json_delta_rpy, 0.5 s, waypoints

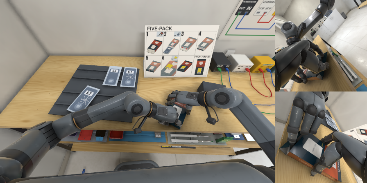R 393 -235 24, 12 3 -99, 60 79 10, 96, tips 17 -13 122, 29 102 125, 6 100 125, -17 101 121. L 315 -179 28, 10 -41 -91, 24 90 -38, 10, tips 27 -28 123, 26 -72 124, 6 -36 73, -12 -33 68. Base. Head -4 53. Camera 123 -5 534, 60 -4 -80, -7 -100 0

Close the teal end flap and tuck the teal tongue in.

{"right": {"position": {"x": 0.7, "y": 0.5, "z": -1.1}, "rotation": {"roll": -0.1, "pitch": 0.1, "yaw": 0.1}, "grip": 0.85, "thumb": {"thumb_x": 1.4, "thumb_y": 17.2, "thumb_z": 4.1}, "index": {"index_x": 1.0, "index_y": -5.7, "index_z": 0.9}, "middle": {"middle_x": -1.0, "middle_y": -5.1, "middle_z": 0.0}, "ring": {"ring_x": -2.0, "ring_y": -2.4, "ring_z": 0.7}}, "left": {"position": {"x": 6.9, "y": -5.2, "z": -1.7}, "rotation": {"roll": 3.6, "pitch": 1.6, "yaw": -11.1}, "grip": 0.11, "thumb": {"thumb_x": -0.1, "thumb_y": 1.1, "thumb_z": -0.1}, "index": {"index_x": 0.1, "index_y": 0.4, "index_z": 0.0}, "middle": {"middle_x": 0.0, "middle_y": 0.0, "middle_z": -0.1}, "ring": {"ring_x": -0.2, "ring_y": -0.5, "ring_z": -0.7}}}
